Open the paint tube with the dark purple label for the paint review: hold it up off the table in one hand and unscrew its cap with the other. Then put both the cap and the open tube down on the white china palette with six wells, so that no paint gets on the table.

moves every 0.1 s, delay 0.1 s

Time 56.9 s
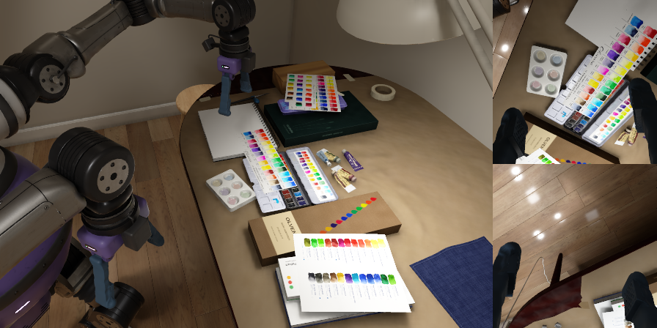C542 R456623329500600500545500589100e406578267 L495622444500600500545500589100e432579494

hold
L501500500500499500500
L503501501499496499500
L508501503497492498500
L514502504495486497500
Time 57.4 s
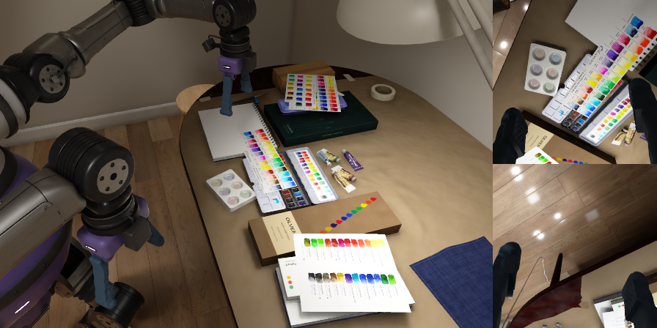C542 R456623329500600500545500589100e406578267 L496623445501600499541501591100e432579494

L519503506494480497500
L523505508492475496500e503513500
L528506509491471496500e502518501
L532507510489467496500e505518500
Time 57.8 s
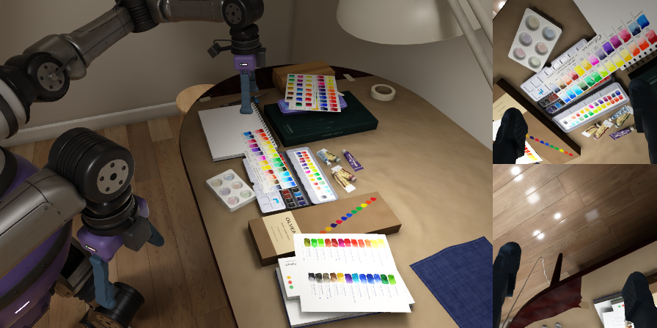C542 R456623329500600500545500589100e406578267 L505624448508599489509510599100e433583494

L536509511487463497500
L539509510486461497500e508521497
L541511510485460498500e511520494
L543512509484458499500e513517492
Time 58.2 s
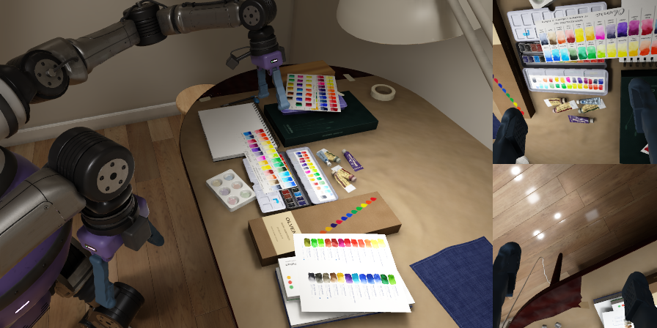C542 R456623329500600500545500589100e406578267 L521628452521595478456530585100e436593493

L544511507484458500500e516515489
L544510505483459501500e517514487
L544509503483460501500e518511485
L543506501483461500500e517508485
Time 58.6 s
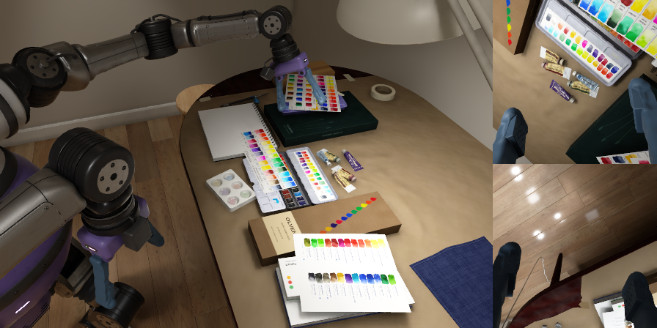C542 R456623329500600500545500589100e406578267 L540633455536589472416544532100e443600488

L542503499484463500500e518505483
L540500499485466500500e519501482
L537497498485468499500e518499483
L533493498486471499500e517497483
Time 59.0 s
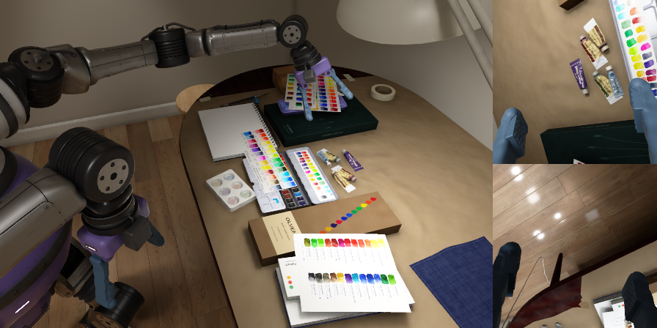C542 R456623329500600500545500589100e406578267 L558634455550583474414543473100e452603480

L530491498488475498500e515496484
L526489498490478498500e514494485
L522489499491482498500e510494487
L517489499492486497500e509494491
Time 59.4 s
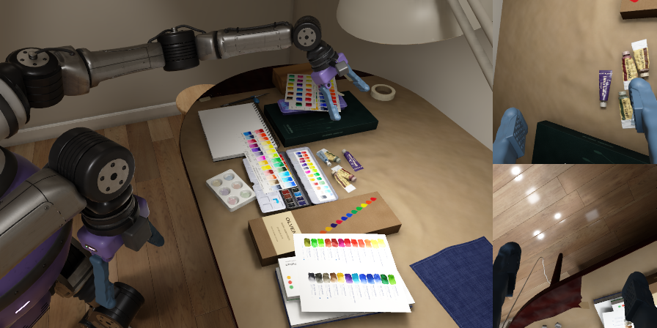C542 R456623329500600500545500589100e406578267 L571630453559578480431536437100e459601472

L513491500495489498500e505494493
L509494500497493498500
L504497500498496499500
L501499500
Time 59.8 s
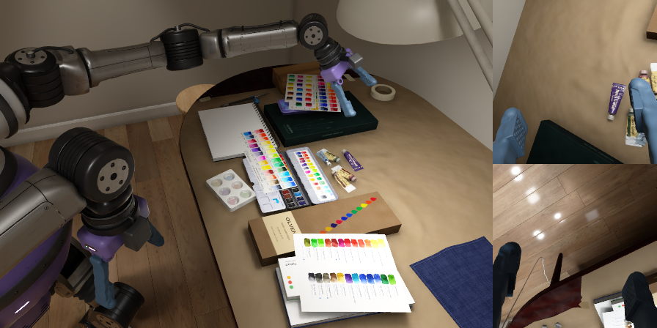C542 R456623329500600500545500589100e406578267 L576627453564575483442533425100e462599468

hold
hold
hold
R500503500 L500503500
R500508500e500508500 L500508500e499508501
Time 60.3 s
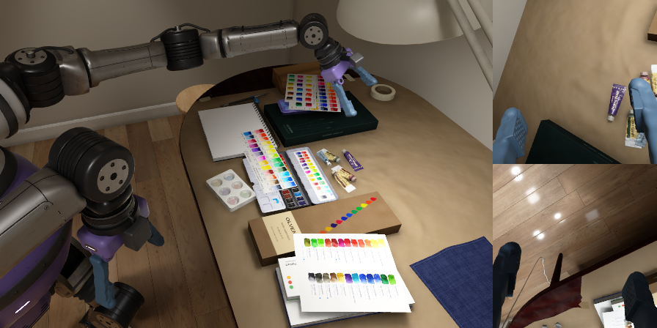C542 R456623329500600500545500589100e406578267 L576627453564575483443532425100e462599468

R500514500e500515500 L500514500e499516501
R500520500e500520500 L500520500e500521501
R500524500e500523500 L500524500e499523501
R500528500e500526499 L500528500e499525501
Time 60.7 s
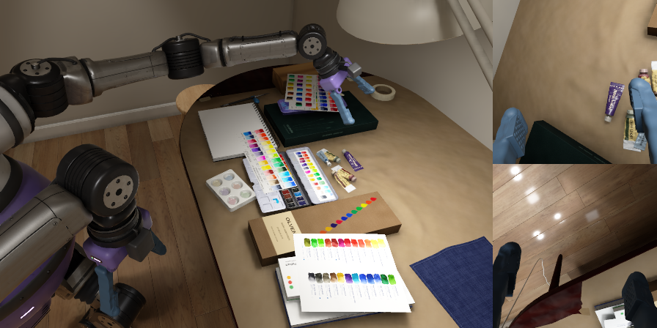C542 R456630329500600500545500589100e406584267 L576634453564575483443532425100e462605468

R500525500e500524500 L500526500e499524500
R500523500e500523500 L500523500e500523500
R500522500e500522500 L500522500e500522500
R500522500e500522500 L500522500e500522500
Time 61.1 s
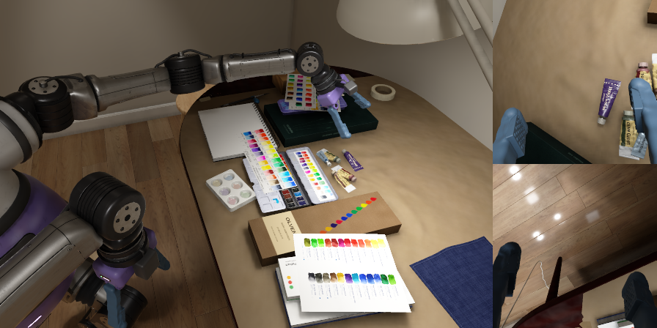C542 R456642329500600500545500589100e406595267 L576645453564575483443532425100e461615468

R500522500e500522500 L500522500e500522500
R500521500e500522500 L500521500e500522500
R500521500e500522500 L500522500e500522500
R500522500e500522500 L500522500e500522500
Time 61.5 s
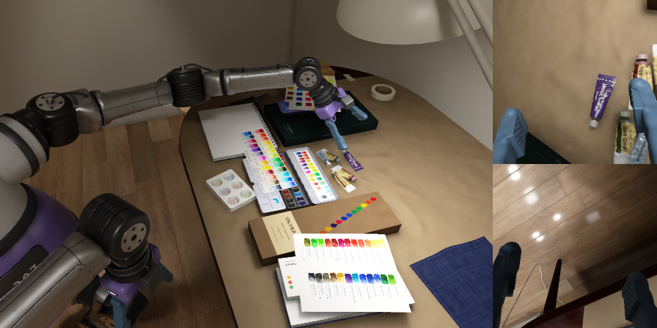C542 R456651329500600500545500589100e406605267 L576655453564575483443532425100e461625468

R500521500e500521500 L500521501e500522500
R500517500e500519501 L500516501e500520500
R500510500e500513501 L500511500e500514500
R500504500 Le499506500
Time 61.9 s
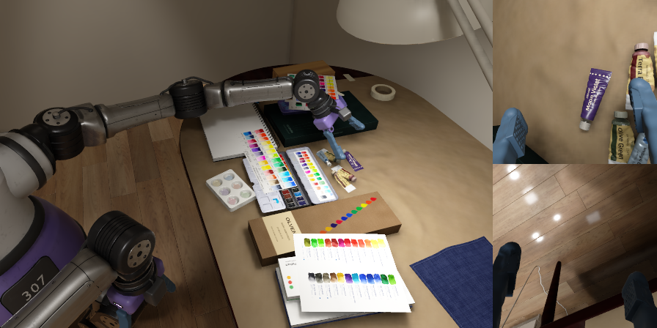C542 R456660329500600500545500589100e406614267 L576664453564575483443532425100e462635468

hold
hold
hold
hold
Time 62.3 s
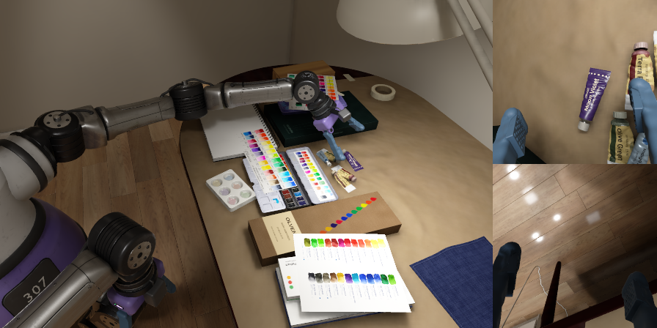C542 R456660329500600500545500589100e406615267 L576664453564575483443532425100e462636468

L501503499500500500460
L503506497500500500460
L505510495500500500460
L506514495500500500460
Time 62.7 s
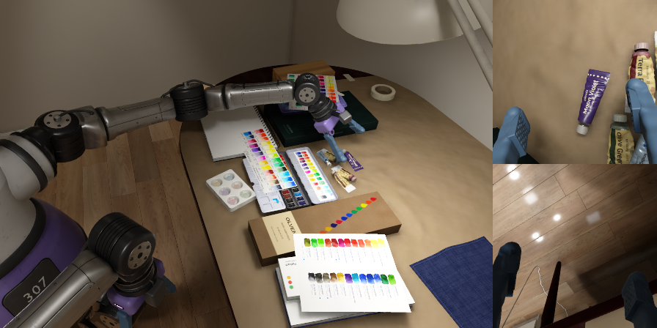C542 R456660329500600500545500589100e406615267 L577666453564575483443532425086e462637468

L506516497500500500467
L505515498
L505512499500499500500
L506508502499496500500
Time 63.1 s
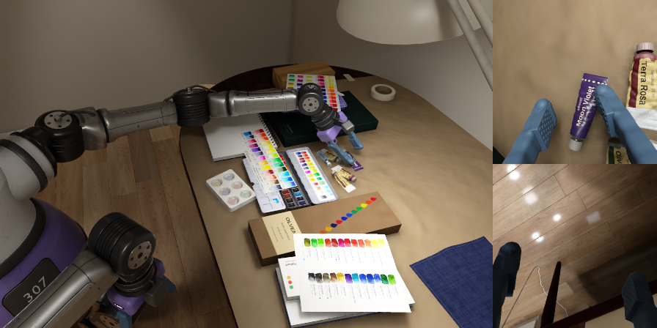C542 R456660329500600500545500589100e406615267 L579672451564575483443532425040e464639464

L510504504498491499500
L512502507496487499500
L513501509496484498500
L511500510496484498500
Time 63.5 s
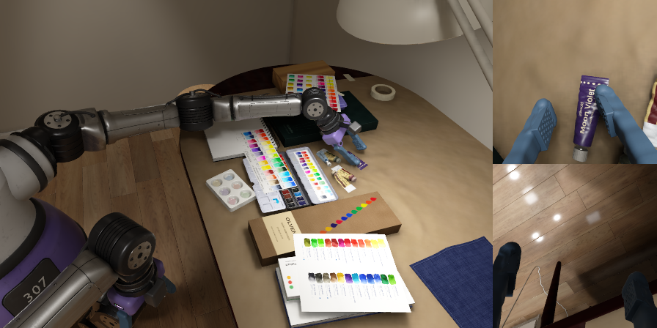C542 R456660329500600500545500589100e406615267 L584674453567573490455529415040e466639460

L508500508497487499500
L505500506498491499500
L503500502
hold
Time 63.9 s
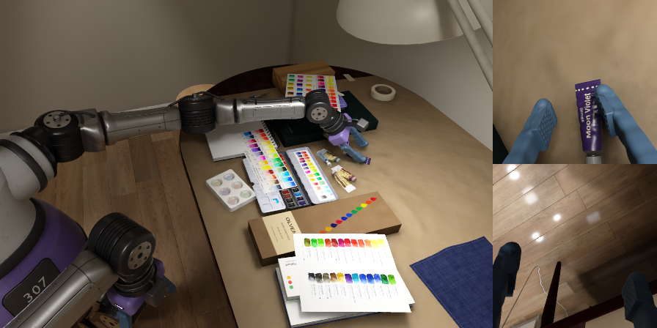C542 R456660329500600500545500589100e406615267 L587674456570572498471526408040e468638456

L500500500500500500500
hold
hold
hold
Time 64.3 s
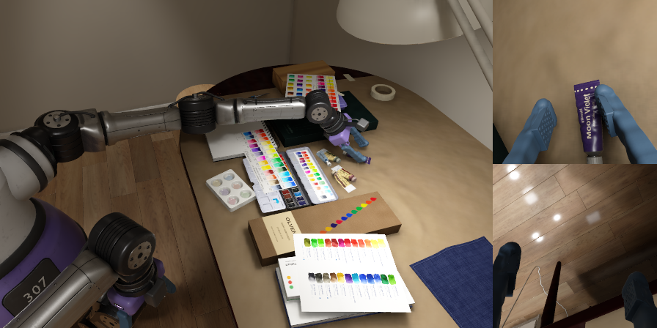C542 R456660329500600500545500589100e406615267 L587674456570572498471526408040e469638455

hold
hold
hold
hold
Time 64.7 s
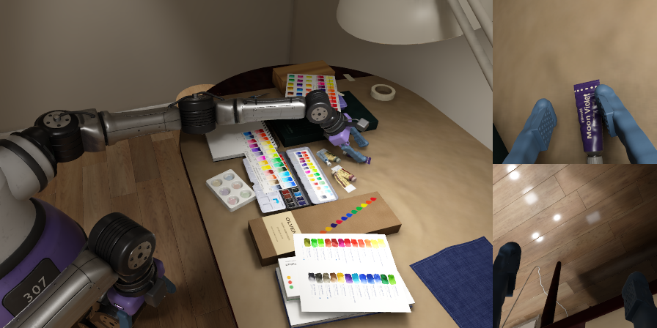C542 R456660329500600500545500589100e406615267 L587674456570572498471526408040e469638455

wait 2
L497502501497501501500
L494503501494502502500
L490503501490502504500
L487504500487503505500
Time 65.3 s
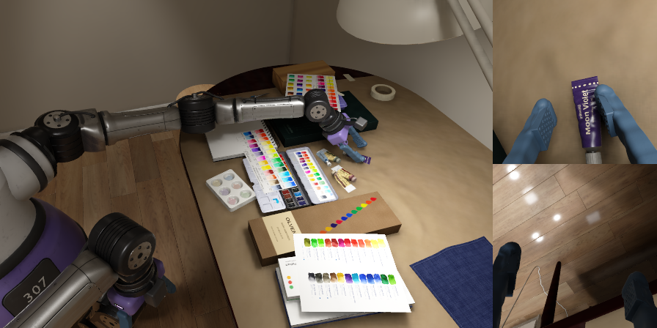C542 R456660329500600500545500589100e406615267 L586675457569573494470521407040e468639457

L488503501489503503500
L491502501492503502500
L496501500
L499501501499500501500
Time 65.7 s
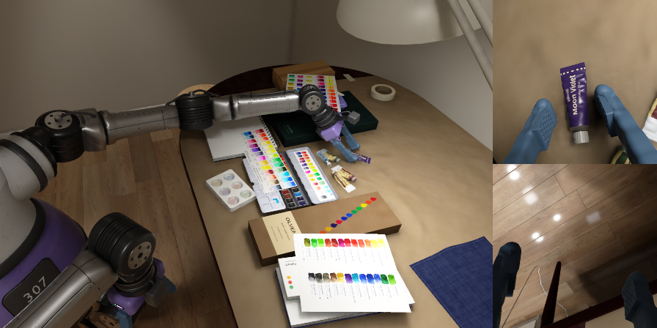C542 R456660329500600500545500589100e406615267 L581676457564574480465505407040e466640460

hold
hold
L501501499500500500473
L502502499
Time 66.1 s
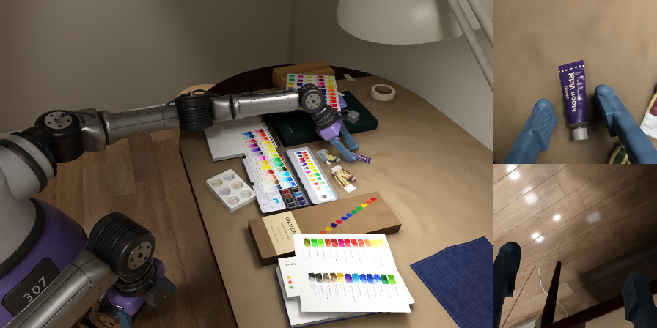C542 R456660329500600500545500589100e406615267 L581676457563574479465504407040e466640460

hold
hold
hold
hold
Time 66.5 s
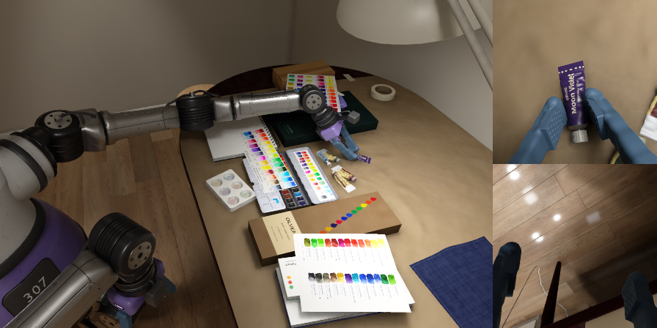C542 R456660329500600500545500589100e406615267 L581677457563574479465503406019e467640459

hold
L500500500500501500493
L500500500500501500504
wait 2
R500498500 L500499500
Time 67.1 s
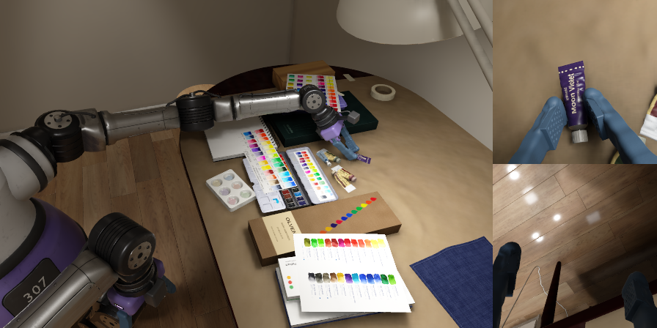C542 R456660329500600500545500589100e406615267 L581677457563574478464504407019e467640459

R500494500e500494500 L500494500e499493502
R500488500e500488500 L500487500e499486502
R500481500e500483500 L500481500e499482500
R500478500e500480501 L500478500e499481500
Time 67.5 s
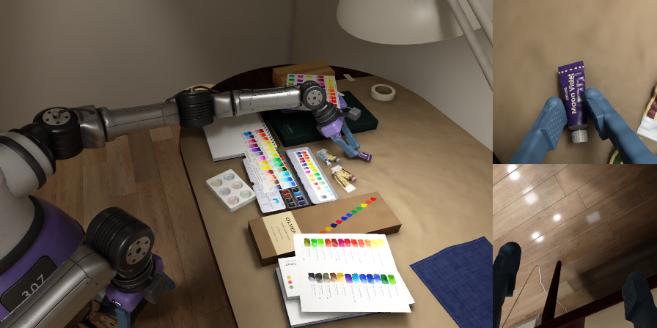C542 R456656329500600500545500589100e406612267 L581672457563574478464504407019e467636459

R500481500e500482500 L500481500e500483500
R500485500e500485500 L500484500e499484500
R500485500e501485500 L500485500e499485500
R500483500e500483500 L500483501e499483500
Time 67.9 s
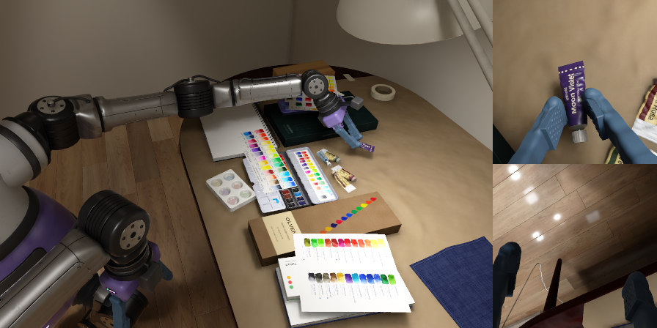C542 R456648329500600500545500589100e406604267 L581664457563574478464504407019e467629459

R500484500e500483500 L500484500e500483500
R500486500e500485500 L500486500e499485500
R500484500e500484500 L500484500e499484500
R500482500e500483500 L500482500e499483500
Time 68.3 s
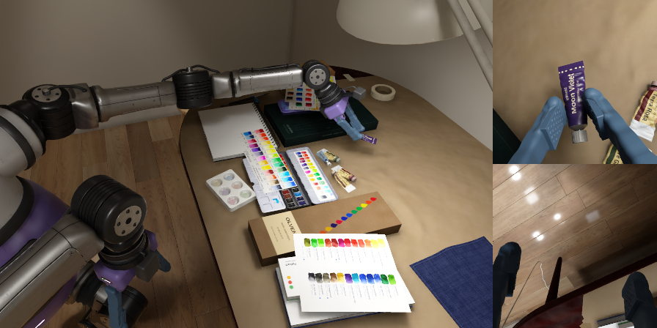C542 R456641329500600500545500589100e406597267 L581657457563574478464504407019e467621459

R500483500e500483500 L500482500e499483500
R500484500e500484500 L500484500e500484500
R500485500e500485500 L500485500e499485500
R500485500e500485500 L500485500e499485500
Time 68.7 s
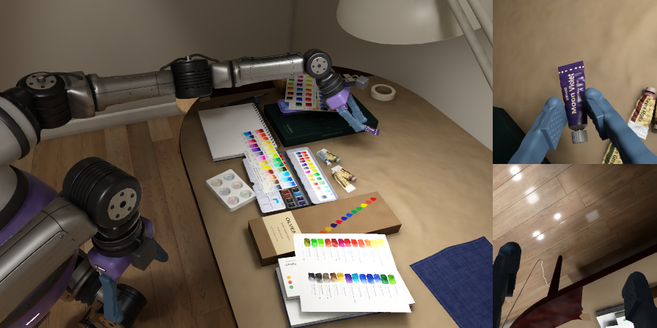C542 R456633329500600500545500589100e406590267 L581649457563574478464504407019e467614459

R500485500e500485500 L500485500e500485500
R500486500e500485500 L500486500e500486500
R500485500e500485500 L500485500e499486500
R500485500e500486500 L500485500e500485500
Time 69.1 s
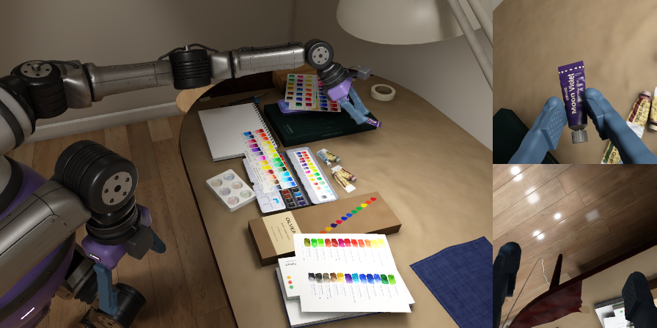C542 R456626329500600500545500589100e406583267 L581643457563574478464504407019e467607459

R500489500e501488499 L500489500e499487500
R500495500e501492499 L500495500e499491500
R500499500
hold
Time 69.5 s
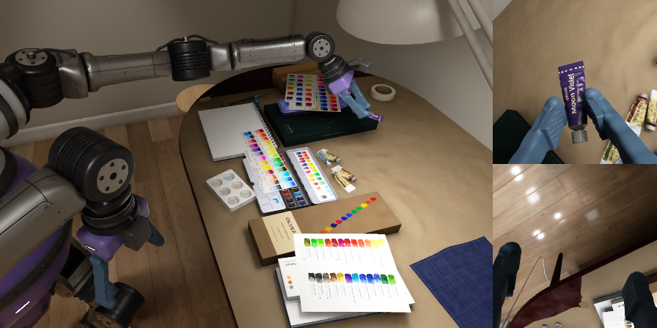C542 R456623329500600500545500589100e406578267 L581639457563574478464504407019e467602459

hold
hold
R500500499502501498460 L496498495501502500500
R501501498505501495460 L490498488502505501500
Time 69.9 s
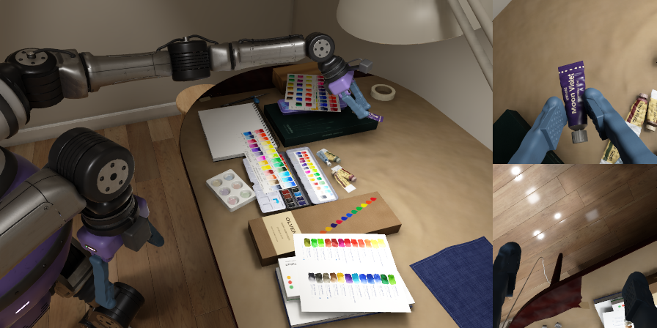C542 R456623329500600500545500589100e406578267 L581639457563574478464504407019e467602459

R502502496509502492460 L481496477504509503500
R503503493513503488460 L474494467506513504500
R504504491516503485460 L468493460507517505500
R504504491518504484464 L464492455507519505500
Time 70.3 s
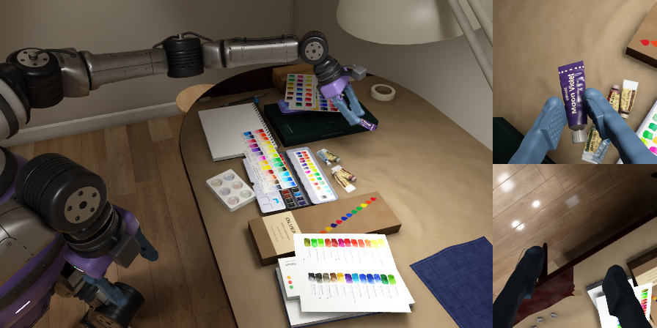C542 R457624326515598516547479586053e401582258 L572637445556579475449509414019e462603467

R504504491519504484500 L463492453507520505500
R504504491520504484500 L462492454507521505500e497495505
R504503490520503484500 L462492453506522505500e500495501
R504503490520503484500 L463492453505521504500e502497498
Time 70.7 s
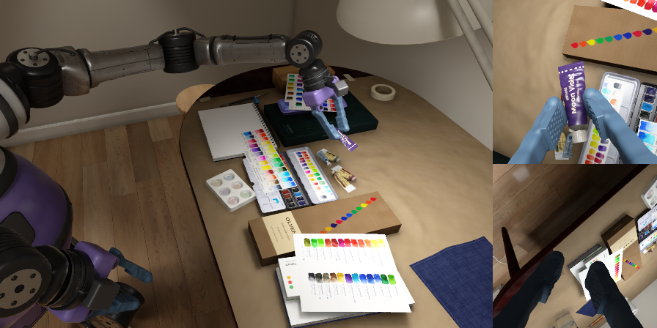C542 R459626322540582541542444572024e387594242 L555634425542585469425513435019e459602471

R504503491520503484500 L463492452504522504500e504498495
R504502491520503485500 L463491453503522504500
R503502490521502485500 L462491453503522504500
R503502491521502485500 L463491452502522503500
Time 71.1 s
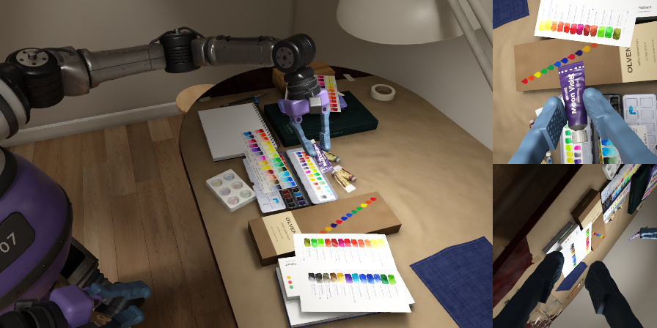C542 R461627318559555560528417548024e371609234 L539631404526589463408512463019e460601470

R504501493521502485500 L463491453501522503500
R505499496521501485500 L463491454500522503500
R507497500521501485500 L463491453500522503500
R508495504521501485500 L463492453499522503500e511499479
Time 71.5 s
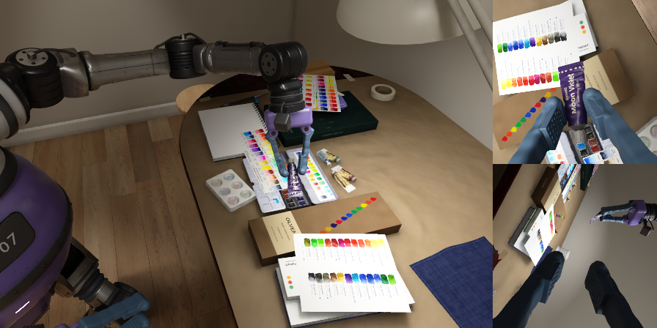C542 R463627315568519570508402519024e358623233 L522627384510591459400509496019e464602463

R510493508520501485500 L463492453498522502500
R510493510519501486500 L463491454497521502500
R511493511516500488500 L463492454497521502500
R511494510511500491500e507538552 L463491454496521502500
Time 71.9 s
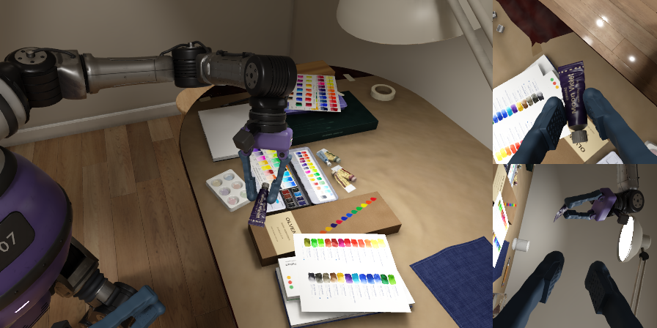C542 R467624319569483570487401489024e355650251 L505623363493590456404506529019e470602452

R508495509507500495500e507523537 L463491454495521502500
R505497507503500498500e505511521 L464491455494521502500
R503498503501500499500e503504508 L467492459494518501500
L472493465495516501500
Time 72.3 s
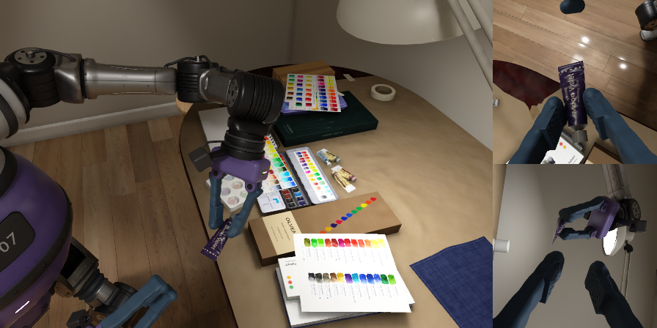C542 R470622322568472568480404480024e358661268 L489619343476586455418507557019e474604437

R500500501 L479495475496512501500
L487497484497507501500
L494499493
hold
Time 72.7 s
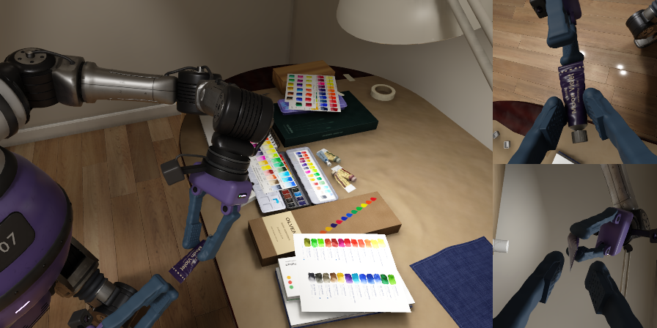C542 R470622322568472568480404480024e358662268 L481617333468583455428509568019e475605427

hold
hold
R502499501
R503499503501500501500e504501504
R505498506501499503500e506501506
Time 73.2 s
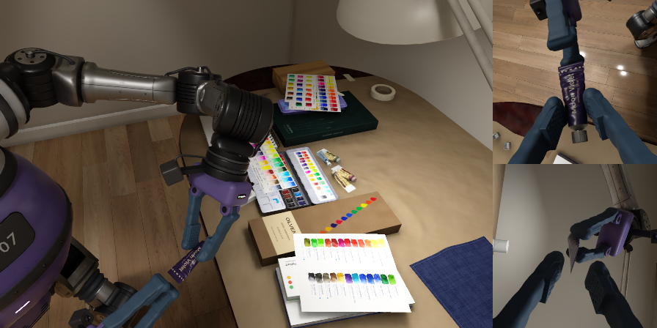C542 R471622323568472568480404480024e359662268 L481618333468583455428509568019e475605427

R507497508501499503500e509499506
R508496508
R507497507501500501500
R505499504
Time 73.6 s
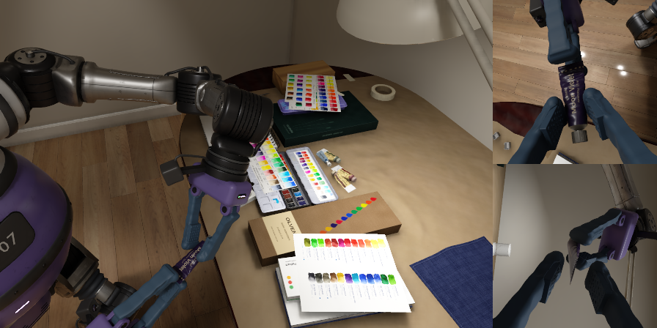C542 R474620326568473568483404478024e362661271 L481618333468583455428509568019e475605427

R503499502
hold
R500500501
hold
hold
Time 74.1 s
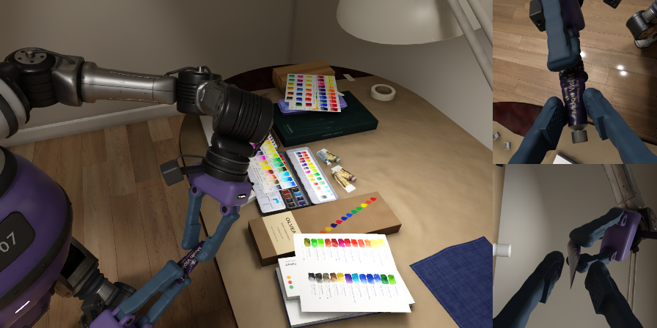C542 R475620327568473568484404477024e364661271 L481618333468583455427509568019e475605427

R500500500500500500476
hold
hold
R500500501
hold
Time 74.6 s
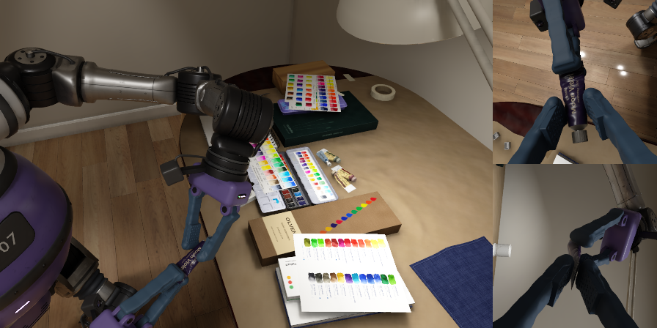C542 R475620327568473568484404477002e364661271 L481618333468583455428509568019e475605427

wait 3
L500500499500500500515
hold
hold
L500500500
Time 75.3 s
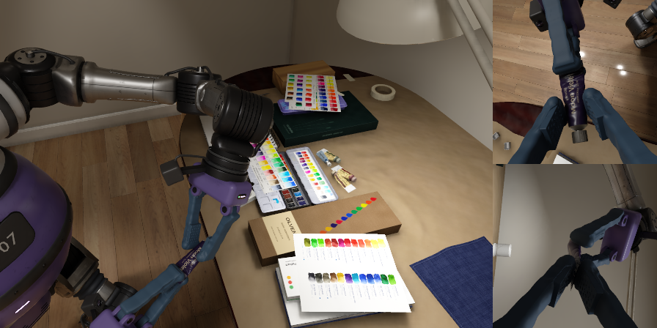C542 R475620327568473568484404477002e364661271 L481617333468583455428509569021e475605427

hold
hold
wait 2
L502500502494501505500
L503499503488502512500
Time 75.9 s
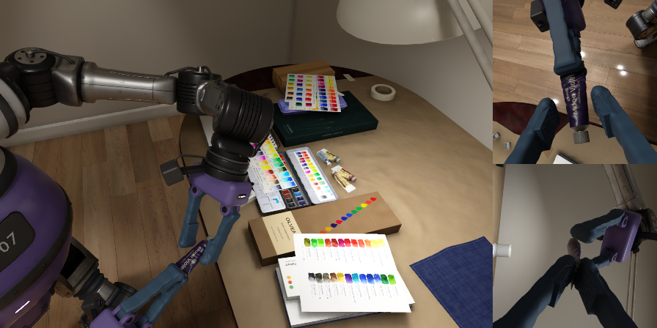C542 R475620327568473568484404477002e364661271 L481617333468583455428509568034e475605427

L505500505484503517500
L505499506479505518500
L505499506471512511500
L506499506464518501500
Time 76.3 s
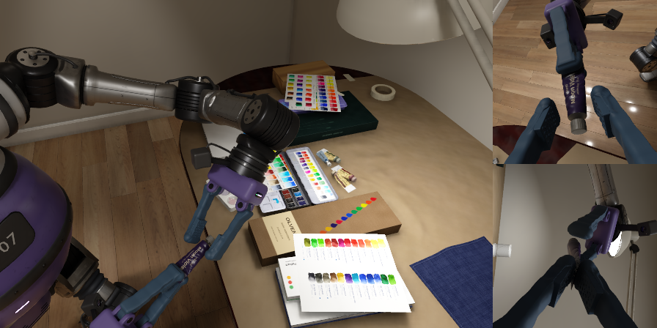C542 R475620327568473568484404477002e364661271 L482617335449561439429510570034e472614431

L505499505462518494500e491526496
L503500504462516488500e492522493
L502500502463515477500e494516491
L500500500463514467500
